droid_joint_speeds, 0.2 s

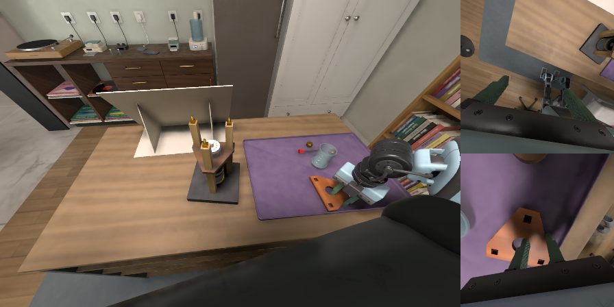R joints 117 95 -111 130 -105 73 -75, 315 -432 18, 0 0 -100, -93 -38 0, 33. L joints 156 64 -82 121 -51 115 -113, 329 300 383, 0 0 -100, 0 -100 0, 110. Torso joints 384. Base. Camera 197 -20 502, 62 -17 -76, -26 -97 0

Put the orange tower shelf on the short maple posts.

[0.07, 0.07, 0.15, 0.08, 0.13, 0.18, -0.04, 1.00, 0.00, 0.01, 0.00, 0.00, 0.00, 0.00, 0.00, 0.00, 0.000, 0.000, 0.000, 0.00]
